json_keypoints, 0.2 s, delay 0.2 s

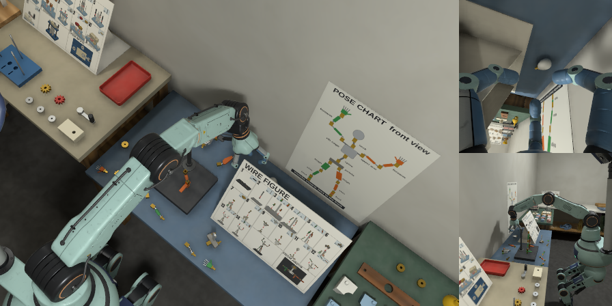R 625 -199 804, -1 -43 -90, 96 -25 11, 50, tips 0 -33 134, 29 17 134, -28 16 134. Base. Camera -33 -398 2192, 41 18 -89, 57 -82 9
{"arm": {"points": [626.2, -147.3, 911.9, 591.6, -190.5, 799.9, 658.7, -208.0, 807.6], "thumb": [0.0, -33.0, 133.8], "index": [28.7, 16.6, 133.7], "middle": [-28.2, 16.1, 133.6]}, "base": [0.0, 0.0, 0.000]}

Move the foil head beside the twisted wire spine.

{"arm": {"points": [649.0, -191.4, 837.4, 624.8, -258.8, 735.1, 688.6, -277.2, 755.8], "thumb": [0.0, -32.3, 133.5], "index": [28.0, 16.0, 133.8], "middle": [-28.0, 16.3, 134.2]}, "base": [0.0, 0.1, 0.000]}
